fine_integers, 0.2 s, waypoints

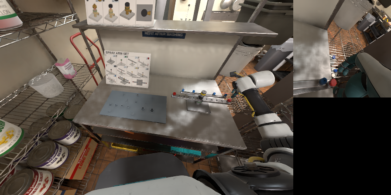R 443 -662 1035, 0 0 -100, 65 -76 0, 37, tips 15 21 125, 24 73 126, 6 73 126, -10 40 63, -22 40 56. Base. Camera 70 -17 1525, 65 -8 -75, -13 -99 0
44347,-66233,103532,29457,10857,25,3736,1518,2079,12456,2380,7328,12560,614,7303,12563,-1003,3994,6321,-2195,4039,5623,0,0,0

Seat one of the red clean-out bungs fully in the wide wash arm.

45201,-63543,111016,30117,8789,54,3819,1530,2058,12458,2383,7378,12560,611,7314,12560,-1003,3994,6521,-2100,3919,5902,-7,2,-4
